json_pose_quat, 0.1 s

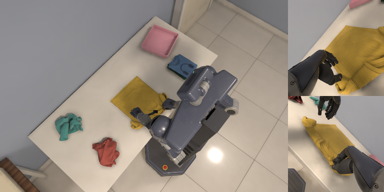R 217 -84 34, 16 5 -99, 94 31 16, 0, tips 15 40 125, 21 50 126, 6 49 126, -12 47 122, -28 49 109. L 323 120 98, 0 0 -100, -95 31 0, 36, tips 15 -21 124, 21 -72 126, 4 -72 125, -12 -73 122, -28 -75 109. Base. Camera -60 551 1747, 25 -32 -91, -75 -66 2
{"right": {"position": [0.217, -0.084, 0.034], "rotation": [0.048, 0.585, 0.807, 0.067], "gripper": 0.000, "thumb": [0.015, 0.040, 0.125], "index": [0.021, 0.050, 0.126], "middle": [0.006, 0.049, 0.126], "ring": [-0.012, 0.047, 0.122], "little": [-0.028, 0.049, 0.109]}, "left": {"position": [0.323, 0.120, 0.098], "rotation": [0.001, -0.587, 0.809, -0.001], "gripper": 0.036, "thumb": [0.015, -0.021, 0.124], "index": [0.021, -0.072, 0.126], "middle": [0.004, -0.072, 0.125], "ring": [-0.012, -0.073, 0.122], "little": [-0.028, -0.075, 0.109]}, "base": [0.000, 0.000, 0.000]}

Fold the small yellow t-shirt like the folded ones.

{"right": {"position": [0.211, -0.085, 0.026], "rotation": [0.051, 0.585, 0.806, 0.070], "thumb": [0.020, 0.077, 0.105], "index": [0.019, 0.028, 0.115], "middle": [0.005, 0.037, 0.120], "little": [-0.028, 0.050, 0.109]}, "left": {"position": [0.324, 0.120, 0.099], "rotation": [0.002, -0.587, 0.809, -0.001]}}
